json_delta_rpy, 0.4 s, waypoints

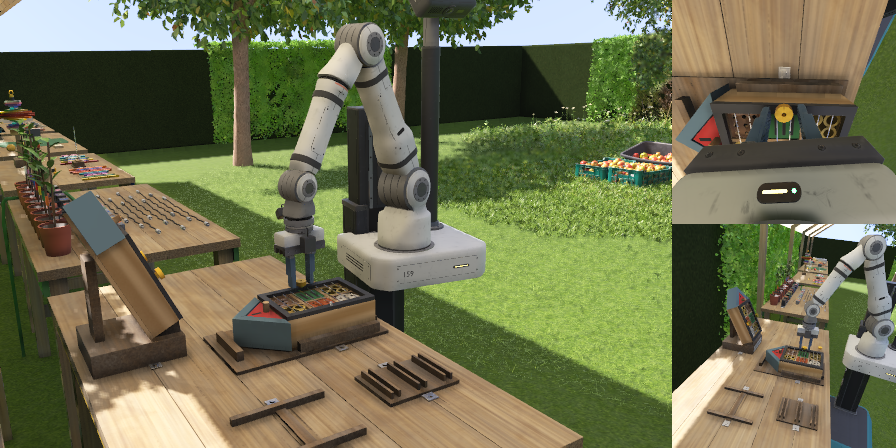R 216 -345 103, -1 0 -100, -28 96 0, 38. Base. Camera 1553 -739 594, -91 33 -25, 35 94 -2

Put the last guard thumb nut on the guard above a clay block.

{"arm": {"position": {"x": 0.0, "y": 0.0, "z": 11.8}, "rotation": {"roll": 0.0, "pitch": 0.0, "yaw": -0.3}}}
